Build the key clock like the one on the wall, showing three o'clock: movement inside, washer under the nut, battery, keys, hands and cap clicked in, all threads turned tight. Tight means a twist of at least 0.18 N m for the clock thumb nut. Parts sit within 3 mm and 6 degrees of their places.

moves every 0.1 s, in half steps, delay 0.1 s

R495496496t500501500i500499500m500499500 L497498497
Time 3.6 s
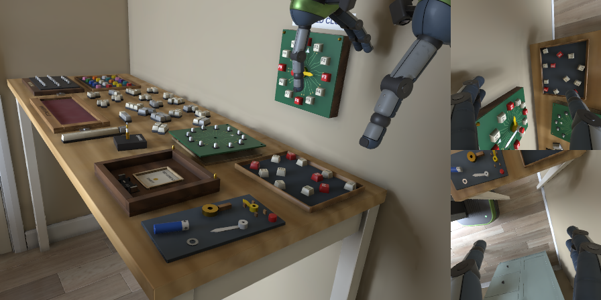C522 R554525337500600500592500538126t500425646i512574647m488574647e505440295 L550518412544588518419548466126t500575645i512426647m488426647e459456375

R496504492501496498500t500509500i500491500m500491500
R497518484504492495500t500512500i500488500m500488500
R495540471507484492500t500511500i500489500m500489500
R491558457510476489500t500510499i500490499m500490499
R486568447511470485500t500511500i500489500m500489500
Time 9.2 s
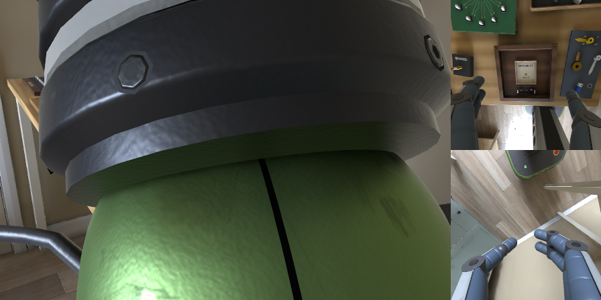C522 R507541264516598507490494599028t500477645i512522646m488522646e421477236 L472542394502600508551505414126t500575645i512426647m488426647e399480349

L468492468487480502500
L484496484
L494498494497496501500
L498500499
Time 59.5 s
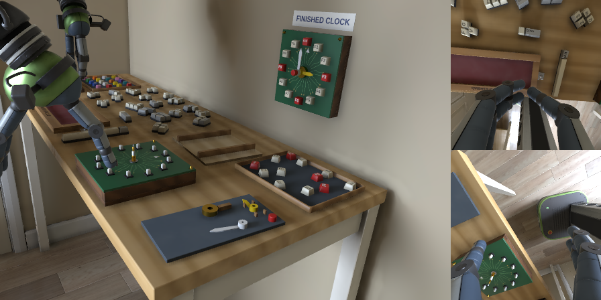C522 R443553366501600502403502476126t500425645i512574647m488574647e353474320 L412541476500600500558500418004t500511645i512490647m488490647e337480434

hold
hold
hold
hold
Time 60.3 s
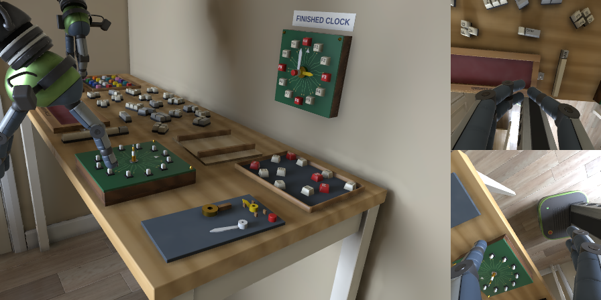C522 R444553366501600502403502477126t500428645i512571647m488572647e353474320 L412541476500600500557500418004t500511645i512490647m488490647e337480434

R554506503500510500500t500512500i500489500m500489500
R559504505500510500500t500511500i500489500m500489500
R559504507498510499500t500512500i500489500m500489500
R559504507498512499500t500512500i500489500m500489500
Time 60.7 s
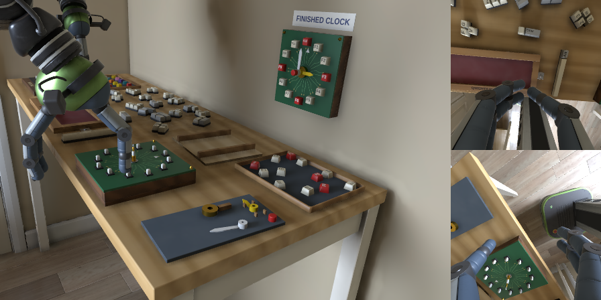C522 R453554367501600502402501483096t500443646i512556647m488556647e359476325 L412541476500600500557500418004t500511645i512490647m488490647e337480434

R559504505498512499500t500511500i500489500m500489500
R559504505500512500500t500512500i500489500m500489500
R559504505500512500500t500512500i500489500m500489500
R558504504500512500500t500512500i500488500m500489500
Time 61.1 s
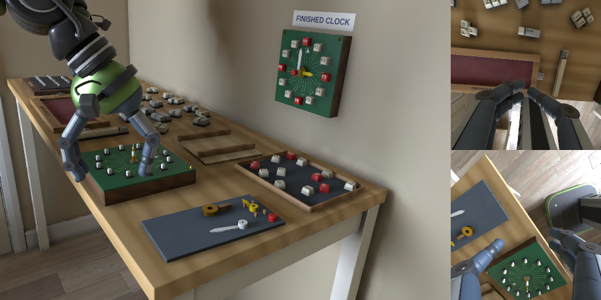C522 R463555368501600501401501489072t500456646i512545647m488545647e368479330 L412541476500600500557500418004t500511645i512490647m488490647e337480434

R558504504500512500500t500512500i500488500m500488500
R559504507498510499500t500512500i500488500m500488500
R559504507498510499500t500506500i500489500m500488500
R559504507498510499500t500505500i500494500m500494500
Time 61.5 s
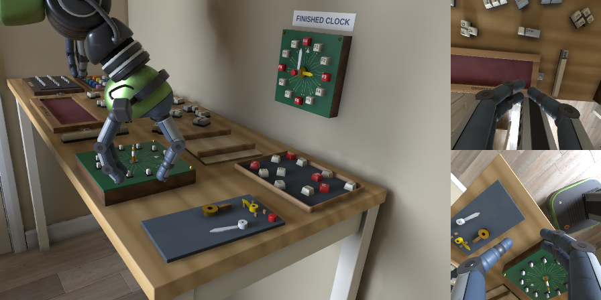C522 R474556369501600501400501497041t500472646i512529647m488530647e377480335 L412541476500600500557500418004t500511645i512490647m488490647e337480434

R558504504499512502500i500499499m500499499
R558504504499512502500t500506499i500497499m500497499
R559504505500512500500t500501500i500498500m500498500
R559504505500512500500
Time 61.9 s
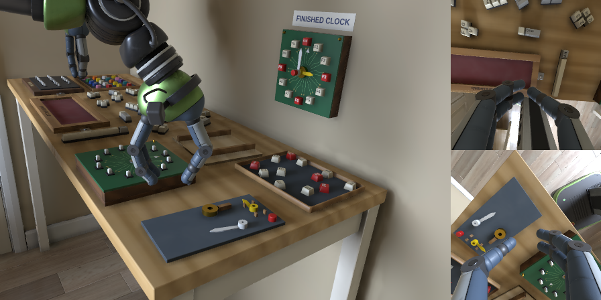C522 R485557370500600500400500503031t500477645i512525646m488525646e388480339 L412541476500600500557500418004t500511645i512490647m488490647e337480434

R559504505500510500500
R555504506500510500500
R551506504498510499500
R539512504498508499500
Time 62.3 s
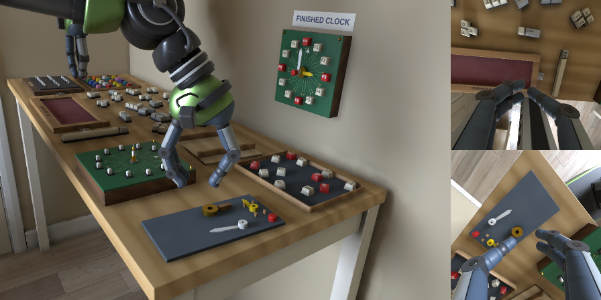C522 R495558371500600500400500510031t500476646i512523647m488524647e398479343 L412541476500600500557500418004t500511645i512490647m488490647e337480434

R525516502
R510522501
R503524499
R500522500
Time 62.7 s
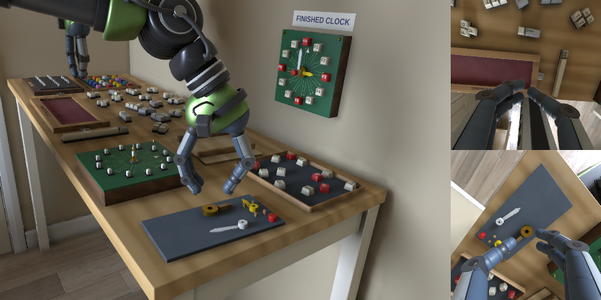C522 R499561371500600500401500512031t500476646i512523647m488524647e405478345 L412541476500600500557500418004t500511645i512490647m488490647e337480434

R500518500
R498512499
hold
hold
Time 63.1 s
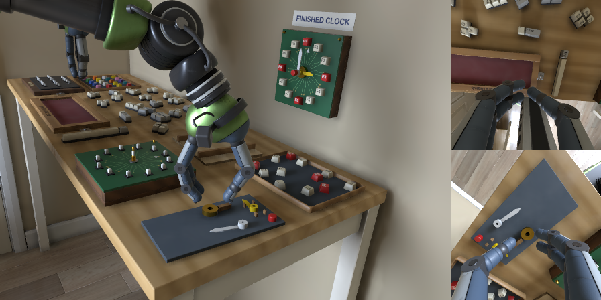C522 R500565371500600500401500512031t500476646i512523647m488524647e407477346 L412541476500600500557500418004t500511645i512490647m488490647e337480434

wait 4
R498498499
hold
hold
R496510499502502501500
R494520498
R497526497
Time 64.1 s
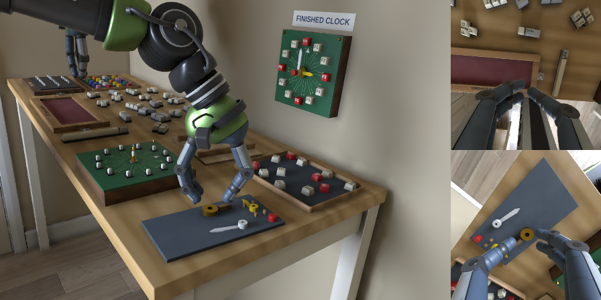C522 R499566371500600500401500513031t500476646i512523647m488524647e407477346 L412541476500600500557500418004t500511645i512490647m488490647e337480434

R499524497
R500518500501500498500
R498514499
hold
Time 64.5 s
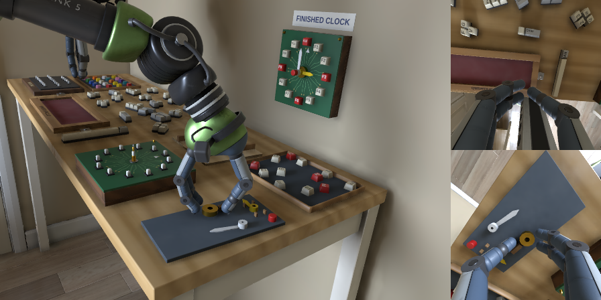C522 R499570371500600501401500513031t500476646i512523647m488524647e409477346 L412541476500600500557500418004t500511645i512490647m488490647e337480434

hold
hold
Rt500505500i500495500m500495500
Rm500494500
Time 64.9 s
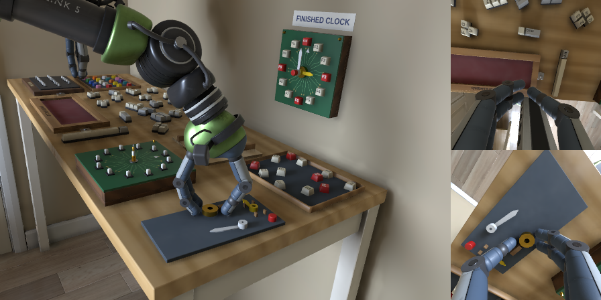C522 R499570371500600501401500513031t500476646i512523647m488524647e409476347 L412541476500600500557500418004t500511645i512490647m488490647e337480434

Rt500506500i500495500
Rt500506500i500495500m500494500
Rt500506500i500495500m500494500
Rt500501500i500499500m500494500
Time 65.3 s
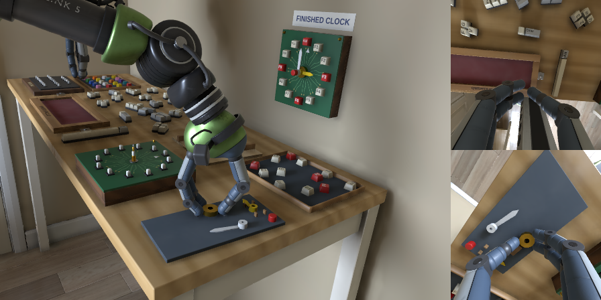C522 R499570371500600501401500513020t500481646i512519647m488518647e409476347 L412541476500600500557500418004t500511645i512490647m488490647e337480434

Rt500504499i500497499m500498499
Rt500508497i500494498m500496498
Rt500512495i500491497m500493497
Rt500510497i500493498m500495498
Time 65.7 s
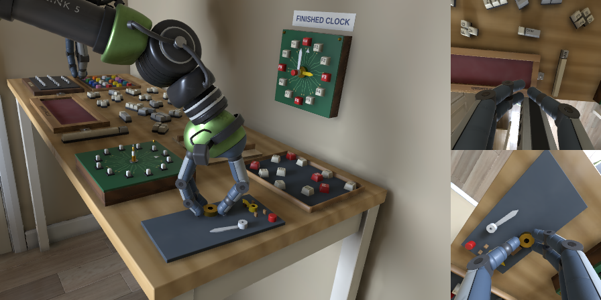C522 R499570371500600501401500513017t500482646i512518647m488515647e409476346 L412541476500600500557500418004t500511645i512490647m488490647e337480434

Rt500508497 L501500492498500499500
R498494499m500494498 L511510461490498492500
R496488501 L526520422480498485500
R487472508500496500500 L538530386470496477500
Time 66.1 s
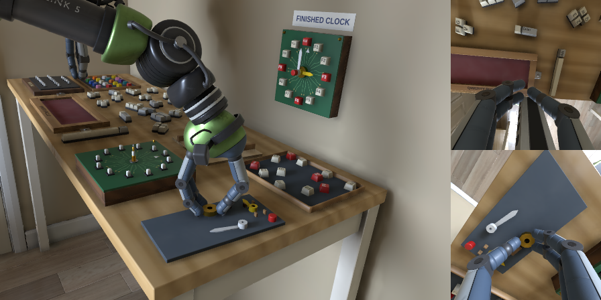C522 R499570371500600501401500513016t500483645i512518647m488515647e409476346 L413542473502600497558496418004t500511645i512490647m488490647e337480433

R474458521500490500500 L546534366465496474500
R453448541500480500500 L548538356461494470500
R432446560500474500500 L549540352462494468500
R414452575500466500500 L550542350460494468500
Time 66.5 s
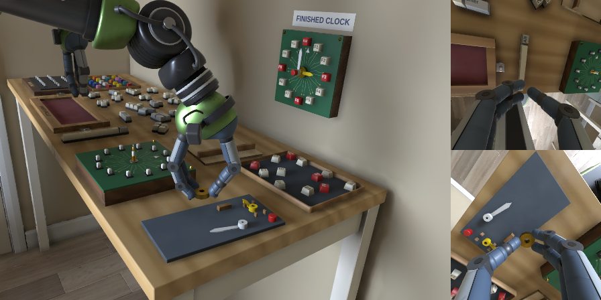C522 R494563376500600500400500506016t500483645i512518647m488515647e403478345 L422548450517596477557472423004t500511645i512490647m488490647e331479432

R405462582500464500500t500509497i500491497 L550542350460494468500
R400470585500460500500t500510496m500492497 L551540352460494468500
R400474587500460500500t500511496i500490496 L549540358462494468500
R403476584502462501500 L543534377467494472500
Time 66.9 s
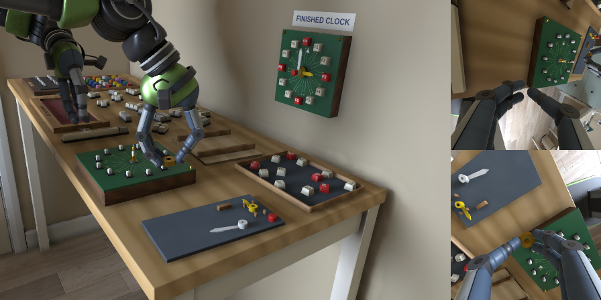C522 R479557390501600500401501485016t500483645i512518647m488515647e391480342 L431554424534584457552446434004t500511645i512490647m488490647e329479435

R410478580502464501500t500510496 L533528401473494479500
R427484562502472501500 L520516439484496486500
R447490546502480501500
R469496523501488503500
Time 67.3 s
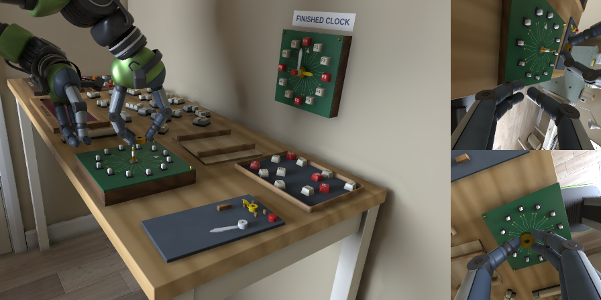C522 R465554402501600500406501467016t500484645i512518647m488515647e385480339 L436559408543573447547432444004t500511645i512490647m488490647e334480440

hold
hold
hold
hold
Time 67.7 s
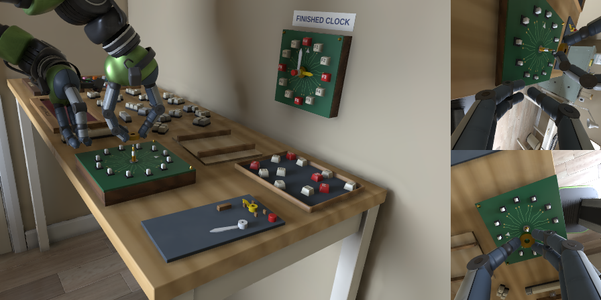C522 R462553405500600500408500462016t500484645i512517647m488515647e385480339 L436559407544572447546431445004t500511645i512490647m488490647e334480440

hold
R498508499499500504500 L499500497
R500516500496500505500 L499504497
R500522500496500505500 L499510497
R501524498 L500516500
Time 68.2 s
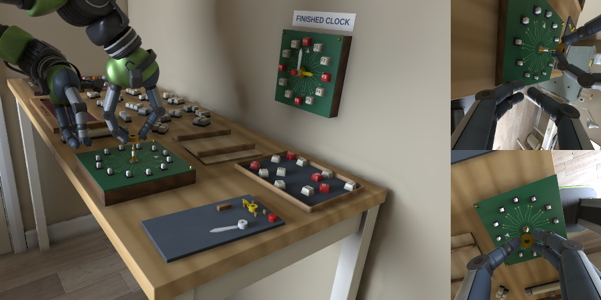C522 R462555405498600500408498462016t500484645i512517647m488515647e386480340 L436559407545572447546431445004t500511645i512490647m488490647e334480440

R499526497 L498518499
R499526497 L498518499
R498522499 L498516499
R498516499 L498512499
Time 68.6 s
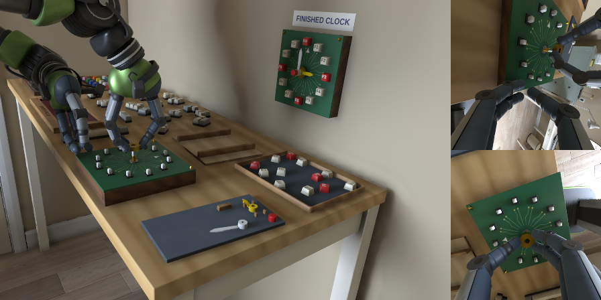C522 R462559405497600499408497462016t500484645i512517647m488515647e387480341 L436562407544572447546431445004t500511645i512490647m488490647e336480440

R498512499 L498510499
R498510499 L498508499
R498510499
R500508500
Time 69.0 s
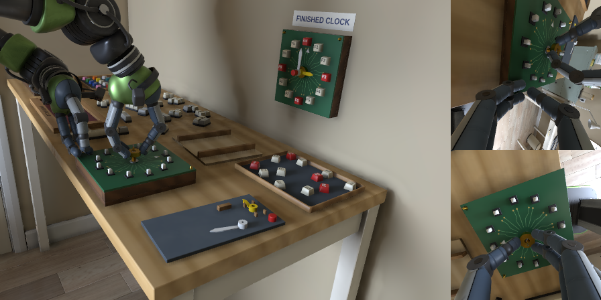C522 R462562405497600499408497462016t500484645i512517647m488515647e388480341 L436564407545572447546430445002t500511645i512491646m488492646e338480440

Lm500496501
L499504497i500497501
Li500496501m500495501
Lm500494502
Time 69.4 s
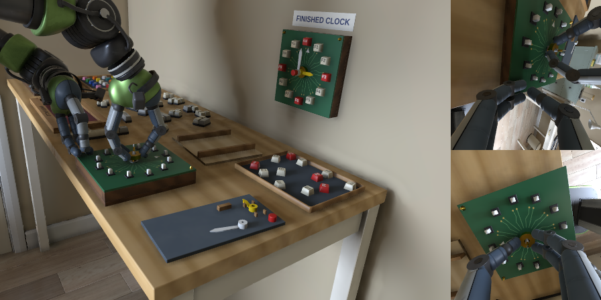C522 R462563405497600499408497462016t500484645i512518647m488515647e388480342 L436564407544572447547431445001t500511645i512492646m488493645e338480440

Li500495501
Lm500493502
L499506497m500493502
L499508496i500495502m500493502
Li500494502
Lm500492503
hold
Li500493502m500491503
hold
Lm500491503
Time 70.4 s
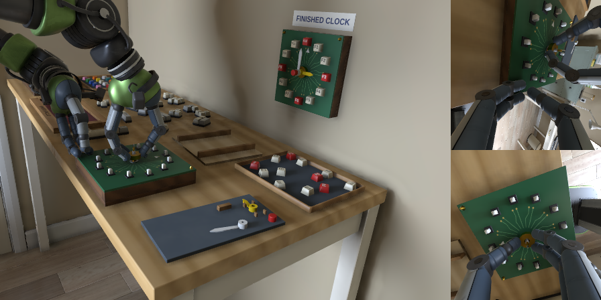C522 R462563405497600499408497462016t500484645i512518647m488515647e388480342 L437564407544572447547431445003t500511645i512491646m488492646e338480440

Li500493503
Lm500491503
Lm500491503
R499500497500502500500t500513496i500486495m500489496 Li500493502
R501498498500514500500t500524489i500478490m500480491
R501500498500532500500t500534480i500469484m500472485 Lm500491502
R499500497502566501500t500534479m500472485 Li500493502
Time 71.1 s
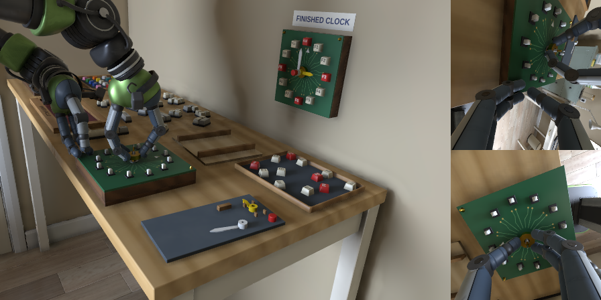C522 R462563405497600499406497466014t500484645i512517646m488514646e388480342 L437564407544572447547431445003t500511645i512491647m488491647e338480440

R499500497502596501500
R499498497500622500500t500533480m500472485 Lm500490503
R499500497500636500500
R499498497500644500500 L499510497
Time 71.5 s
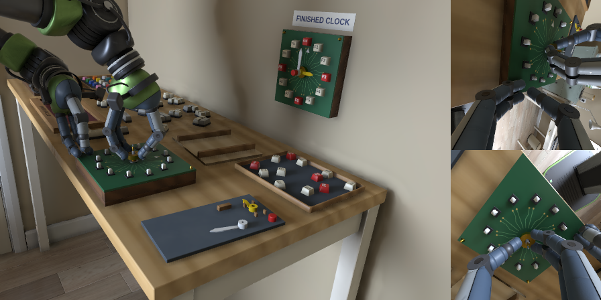C522 R462563404496600502402496521013t500485644i512516646m488514646e391480345 L437564407544572447547431445003t500511645i512490647m488491647e338480440

R499498497500646500500
R498498499499648502500
R498500499499648502500 Li500492502
R498498499499648502500
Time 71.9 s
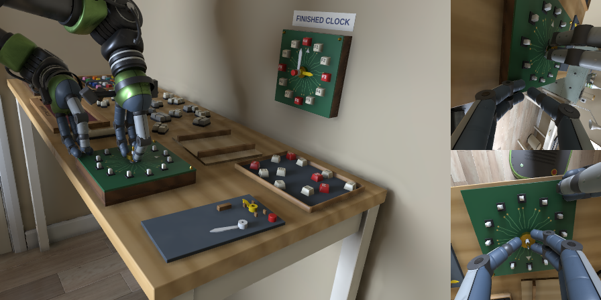C522 R462563404499600505452496588013t500485644i512516646m488514646e399477355 L437564407544572447547431445003t500511645i512490647m488491647e338480440

R498498499499646502500
R497500501499646504500
R497500501501646504500
R497498501501646503500
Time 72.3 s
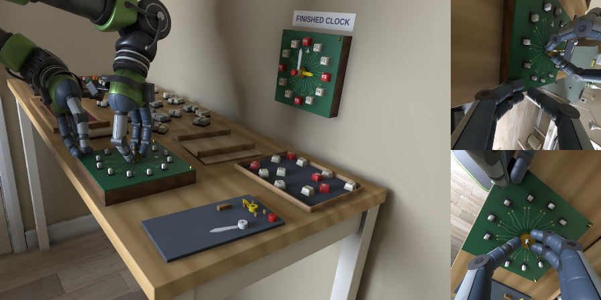C522 R461563404503600504536496593013t500485644i512516646m488514646e408473362 L437564407544572447547431445003t500511645i512490647m488491647e338480440

R497498501501648503500
R499500502501648503500
R499500502504648501500
R499500502504648501500
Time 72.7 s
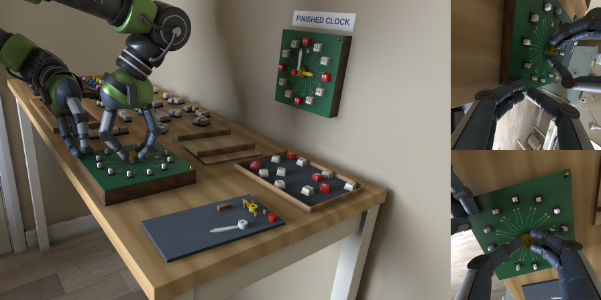C522 R461563404505600500594496533013t500485644i512516646m488514646e413472361 L437564407544572447547431445003t500511645i512490647m488491647e338480440

R499500502504648501500
R501498503504648501500 Lm500490502
R501498503502648501500 L499510497
R501500503502648501500
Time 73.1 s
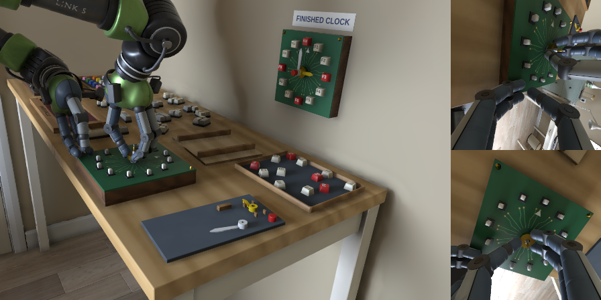C522 R461563404504600497586495450013t500485644i512516646m488514646e408476354 L437564407544572447547431445003t500511645i512490646m488491646e338480440

R501500503503648499500 Lm500489503
R502500501503648499500
R502500501503646497500
R502500501503638497500
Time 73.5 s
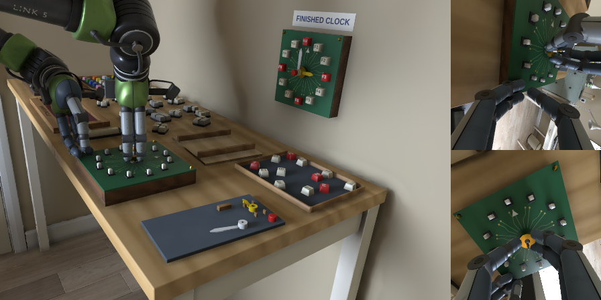C522 R461564405500600494517495402013t500485644i512516646m488514646e397479346 L437564407544572447547431445004t500511645i512490647m488491646e338480440

R503500499503626497500 L499512497
R502500501503610497500
R502498501503576497500 Lm500489504
L499510497
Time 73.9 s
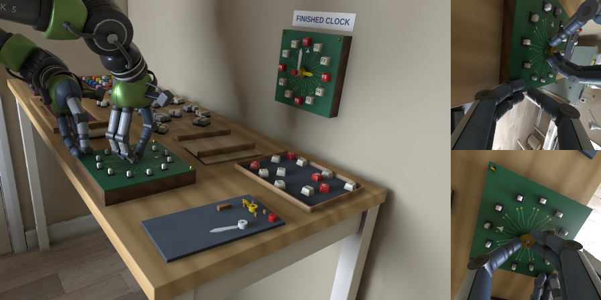C522 R462564405497600496447495415013t500485644i512516646m488514646e390480342 L437564407544572447547431445003t500511645i512490646m488491646e338480440

hold
Li500492503m500489503
hold
Rt500532481
hold
R501500498
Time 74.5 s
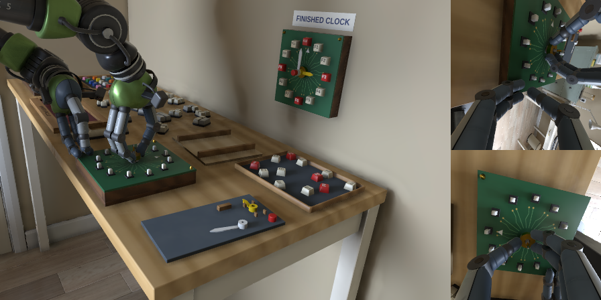C522 R462563405498600497439496421013t500485644i512516646m488514646e388480341 L437564407544572447547431445004t500511645i512490647m488490647e338480440

hold
hold
hold
R501500498503486499500t500525487i500477489m500478489 Lm500490502
R501502498506470496500t500509496i500492497m500492497
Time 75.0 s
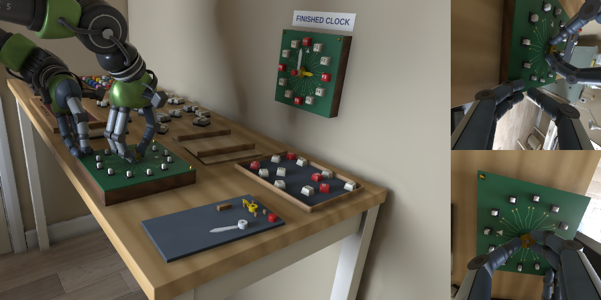C522 R462564405498600497439497421013t500485644i512516646m488514646e388480341 L437564407544572447547431445004t500511645i512490647m488490647e338480440

R500502500506440496500t500499500i500501500m500501500
R500502500505414497500t500498500i500502500m500502500 Li500493502
R500502500502390501500t500498500i500503500m500503500
R499500502502372501500t500497500i500504500m500504500
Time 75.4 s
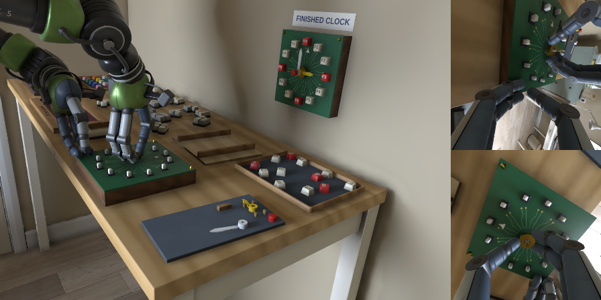C522 R461564405500600499472499404018t500482645i512518646m488516646e389480341 L437564407545572447546431445004t500511645i512490647m488490647e338480440

R499498502500360500500i500503500
R498498499502354501500i500501500m500502500 Lm500490503
R498498499499354502500t500499500m500502500
R499500497499354502500t500499500i500501500m500502500
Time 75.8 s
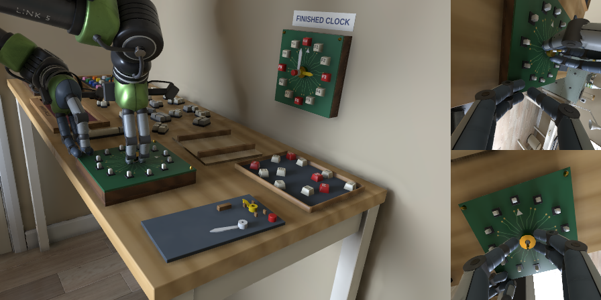C522 R461564405501600500550499413024t500479645i512521646m488520646e399479347 L437564407544572447547431445004t500511645i512490647m488490647e338480440

R499498497497354501500
R497498495497352501500t500499500
R499498496497352501500t500499500 Li500493501
R499498496497354501500
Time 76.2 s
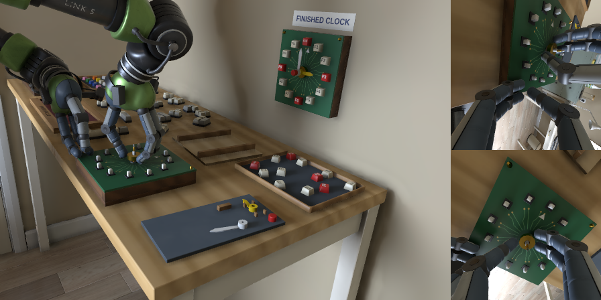C522 R461564405501600501598499482026t500478645i512522646m488521646e411474355 L437564407544572447547431445004t500511645i512490647m488490647e338480440

R499498497497354501500t500499500
R499498497497354501500 Li500493502
R501498498498354499500m500501500
R501500498498354499500
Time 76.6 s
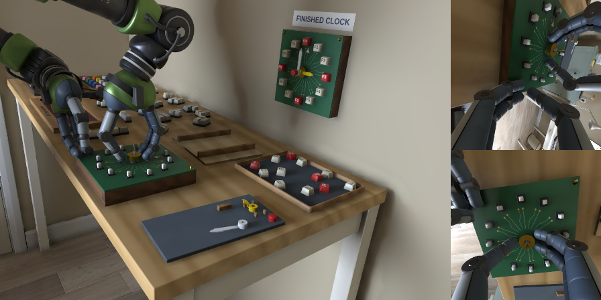C522 R461564404501600501577499564027t500477645i512522646m488521646e415471364 L437564407544572447547431445004t500511645i512490646m488490647e338480440

R503500499498354499500
R501500496498354499500 Li500493503
R503498497498354499500
R501498496498354499500
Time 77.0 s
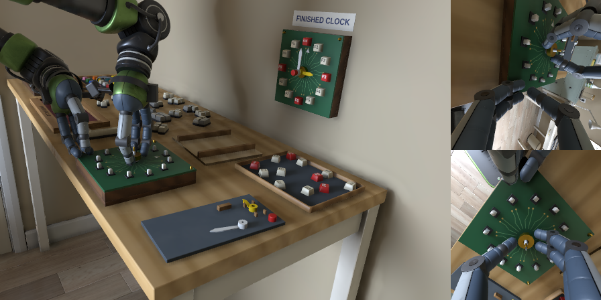C522 R462564404500600501501499600028t500477645i512522646m488522646e409473364 L437564407544572447547431445004t500511645i512490646m488490647e338480440

R503498499498354499500
R500500500499354497500
R500500500501354498500
R500500500501354498500
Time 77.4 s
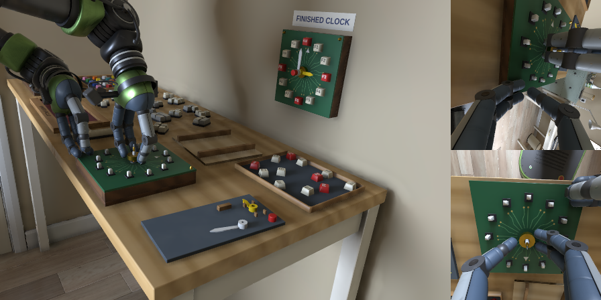C522 R462564404500600500425500566028t500477645i512522646m488522646e399477355 L437564407544572447547431445004t500511645i512490647m488490647e338480440

R500500500501360498500
R502500501501370498500
R501500503503382499500
R502498501503416499500
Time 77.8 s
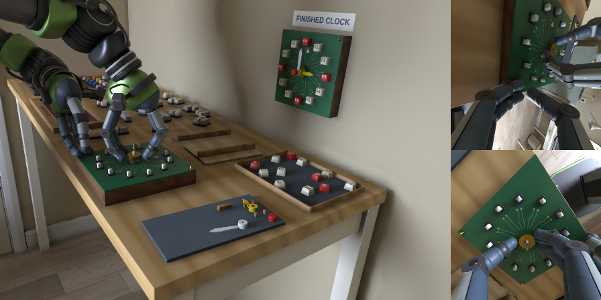C522 R462564405500600499401499490028t500477645i512522646m488522646e390480344 L437564407544572447547431445004t500511645i512490647m488490647e338480440

R502498501503454497500
hold
Lm500491503
hold
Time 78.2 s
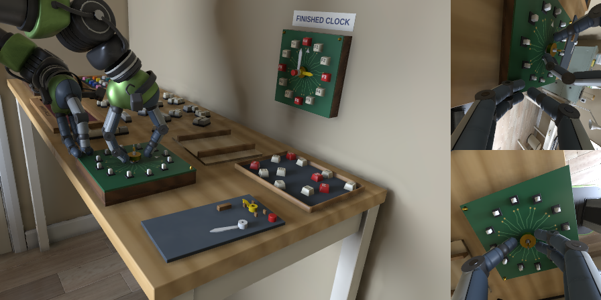C522 R462564405501600500408501462028t500477645i512522646m488522646e387480341 L437564407544572447547431445004t500511645i512490647m488490647e338480440

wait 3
R499502497499500502500
Lm500491502
hold
hold
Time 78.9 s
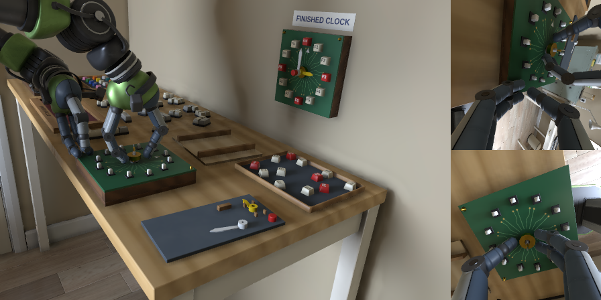C522 R462564405500600500407500462028t500477645i512522646m488522646e387480341 L437564407544572447547431445004t500511645i512490647m488490647e338480440

R500500500500514500500t500501500i500498500m500498500
R500502500500532500500t500504500i500496500m500496500
R501502498500566500500m500496500
R501502498500596500500t500504500i500496500m500496500
R501500498500620500500t500504500i500496500m500496500
